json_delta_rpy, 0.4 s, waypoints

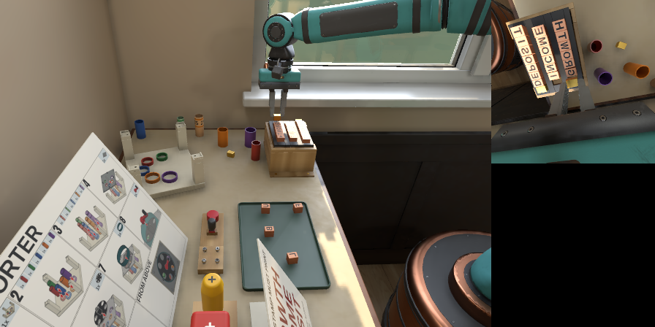R 707 -331 127, 0 12 -99, 100 -1 0, 19. Camera 871 588 572, -7 -82 -56, -100 6 3

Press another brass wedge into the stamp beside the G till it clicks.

{"arm": {"position": {"x": 0.0, "y": 0.0, "z": -14.0}, "rotation": {"roll": -1.9, "pitch": 0.1, "yaw": 0.0}, "grip": 0.00}}
